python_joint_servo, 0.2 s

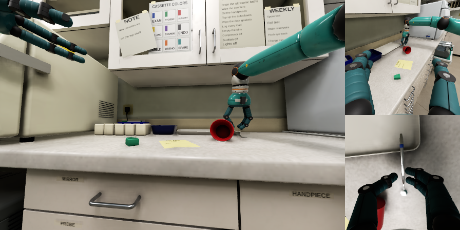R joints 127 46 -92 41 -77 81 -66, 737 -220 51, 25 0 -97, -3 -100 -1, 16, tips 0 -19 143, 12 14 145, -12 14 145. L joints 33 61 54 138 -71 70 -95, 384 244 234, 62 -77 -14, -79 -60 -13, 126, tips 0 75 145, 12 -74 147, -12 -74 147. Torso joints 377. Camera 182 10 65, 99 12 7, 12 -99 0
right.servo_j([2.221, 0.807, -1.609, 0.723, -1.337, 1.407, -1.151])
right.gripper.move(0.016)
right.move_thumb(0.000, -0.019, 0.143)
right.move_index(0.012, 0.014, 0.145)
right.move_middle(-0.012, 0.014, 0.145)
left.servo_j([0.569, 1.057, 0.944, 2.412, -1.235, 1.215, -1.657])
left.gripper.move(0.126)
left.move_thumb(0.000, 0.075, 0.145)
left.move_index(0.012, -0.074, 0.147)
left.move_middle(-0.012, -0.074, 0.147)
torso.move(0.377)

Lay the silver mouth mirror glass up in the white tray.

right.gripper.move(0.018)
right.move_thumb(0.000, -0.019, 0.145)
right.move_index(0.012, 0.016, 0.147)
right.move_middle(-0.012, 0.016, 0.147)
